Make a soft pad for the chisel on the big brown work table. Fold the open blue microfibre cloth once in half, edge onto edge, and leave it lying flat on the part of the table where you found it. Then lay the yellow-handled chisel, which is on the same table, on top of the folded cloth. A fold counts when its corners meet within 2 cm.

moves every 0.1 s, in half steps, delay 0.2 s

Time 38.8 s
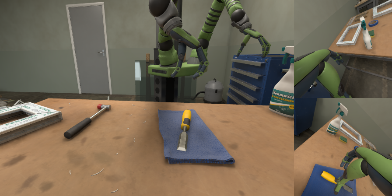C517 R533517387490599490595507468061t515503645i523579644m506579644e530428483 L652506485500600500441500581118t515527641i523390644m506390644e645398587

R501490506
hold
hold
R501496504
hold
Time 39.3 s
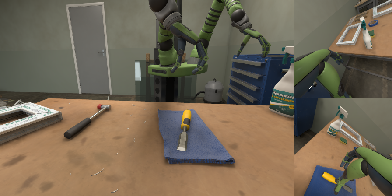C517 R533515388490599491595507468061t515503645i523579644m506579644e530424486 L652506485500600500441500581118t515527641i523390644m506390644e645398587

hold
hold
hold
hold
hold
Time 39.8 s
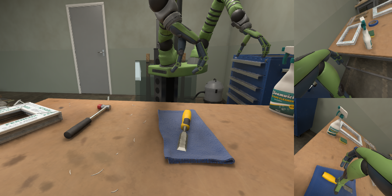C517 R533514389490599491595507468061t515503645i523579644m506579644e530424486 L652506485500600500441500581118t515527641i523390644m506390644e645398587

hold
hold
hold
hold
hold
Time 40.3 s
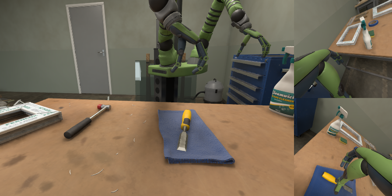C517 R533514389490599491595507468061t515503645i523579644m506579644e530424486 L652506485500600500441500581118t515527641i523390644m506390644e645398587

done
